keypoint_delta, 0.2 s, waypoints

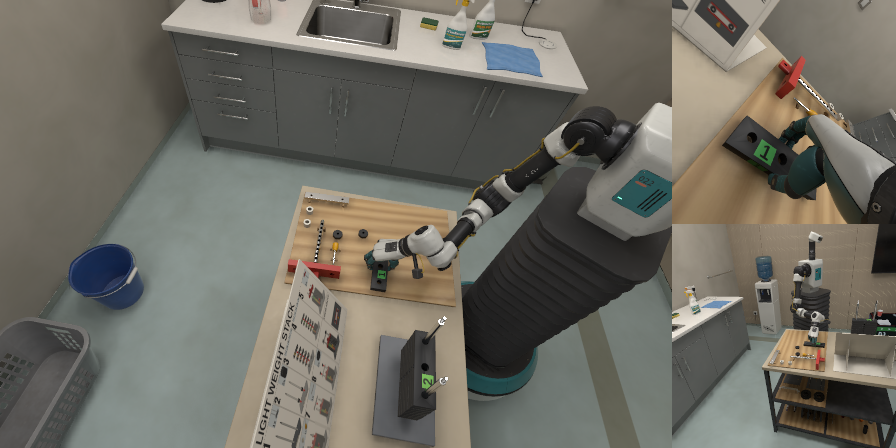R 221 1022 591, 1 100 9, -99 -1 15, 43, tips 15 16 124, 24 75 125, 7 75 125, -10 42 56, -22 41 51. Base. Camera 1048, 6 80 60, 100 -7 0

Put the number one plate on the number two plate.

R500496500486499502515500498t502531492i498484496m499485496r500500500l500500500 B500500500
